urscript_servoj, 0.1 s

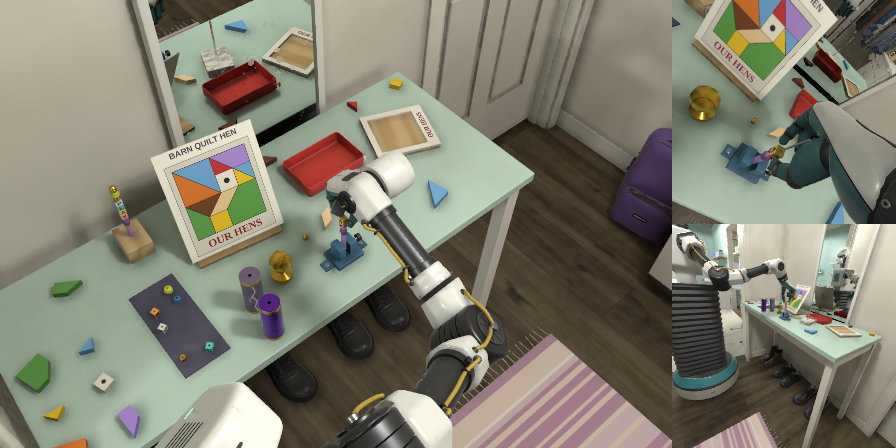R joints 24 56 91 57 -74 -1, 513 -523 933, -1 0 -100, 100 3 -1, 12, tips 15 28 124, 15 67 126, 6 44 70, -10 41 62, -22 39 56. Torso joints 316. Base. Camera -173 28 2019, 49 -38 -78, -63 -78 -2
servoj([0.4134, 0.9725, 1.5843, 0.9897, -1.2929, -0.0211])
rq_move(223)
set_thumb([0.015, 0.028, 0.124])
set_index([0.015, 0.067, 0.126])
set_middle([0.006, 0.044, 0.070])
set_ring([-0.010, 0.041, 0.062])
set_little([-0.022, 0.039, 0.056])
set_torso([0.316])
set_base([0.000, 0.000, 0.0000])

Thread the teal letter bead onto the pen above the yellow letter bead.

rq_move(224)
set_index([0.015, 0.066, 0.126])
set_middle([0.006, 0.044, 0.072])
set_ring([-0.010, 0.041, 0.065])
set_little([-0.022, 0.039, 0.058])
set_base([0.000, 0.000, 0.0003])
